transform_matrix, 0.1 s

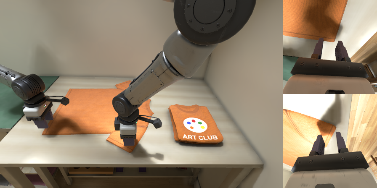R 58 -402 847, 0 -1 -100, -86 -51 0, 36. L -44 -50 841, 0 0 -100, -85 -52 0, 37. Base. Camera -249 -606 1308, 73 38 -57, 48 -88 3
right matrix: 0.513 -0.858 0.005 0.058 -0.858 -0.514 -0.005 -0.402 0.007 -0.001 -1.000 0.847; gripper: 0.036
left matrix: 0.522 -0.853 -0.003 -0.044 -0.853 -0.522 0.004 -0.050 -0.006 0.001 -1.000 0.841; gripper: 0.037
base: 0.000 0.000 0.000

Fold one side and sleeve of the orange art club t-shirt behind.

right matrix: 0.519 -0.855 0.005 0.058 -0.855 -0.519 -0.005 -0.402 0.007 -0.001 -1.000 0.846
left matrix: 0.521 -0.853 -0.004 -0.044 -0.853 -0.521 0.003 -0.050 -0.005 0.001 -1.000 0.842
